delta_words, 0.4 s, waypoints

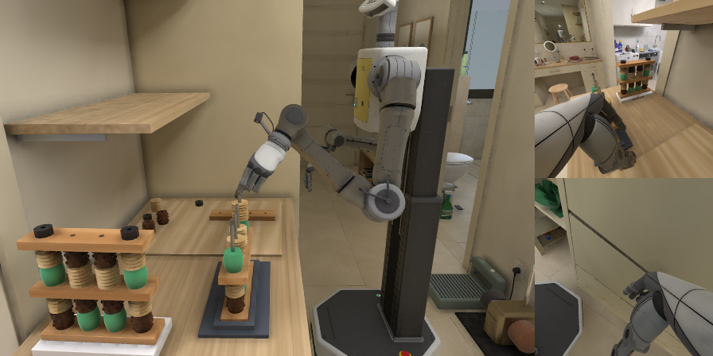R 249 558 1603, 38 93 0, -93 38 0, 104, tips 9 -10 133, 25 112 135, 7 113 135, -11 113 131. L -73 326 902, -53 84 12, 18 -3 98, 23, tips 14 -23 134, 16 -79 136, 7 -47 79, -11 -44 70. Base. Camera 1400, 0 31 95, 100 1 0

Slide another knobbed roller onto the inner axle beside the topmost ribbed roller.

R right 0i500500500m500500500r500500500 L left 116 down 41 away 86 cw 1 open 1t500500500i500500500m500499501r500500500 B500500500
